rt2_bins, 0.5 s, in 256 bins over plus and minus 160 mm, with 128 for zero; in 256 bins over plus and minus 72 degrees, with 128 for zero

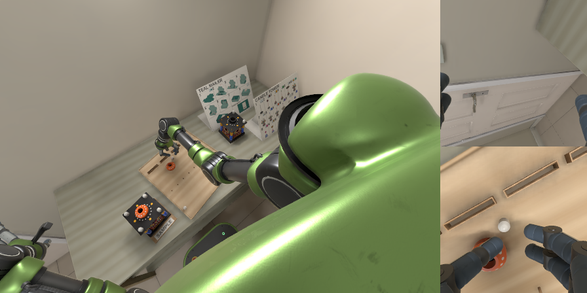R 644 -130 70, -2 -9 -100, -19 -98 10, 22, tips 0 -20 145, 12 19 147, -12 19 146. L 524 428 301, 80 37 -47, -43 -20 -88, 126, tips 0 75 145, 12 -74 147, -12 -74 147. Base. Head -40 57. Camera 88 -43 901, 41 -34 -84, -64 -77 0

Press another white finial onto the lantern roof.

0 129 133 123 128 128 129 210 128 128 128 128 128 128 128 128 128 128 128 128 128 128 128 0 128 128 128 128 128 128 128 128 128 128 128 128 128 128
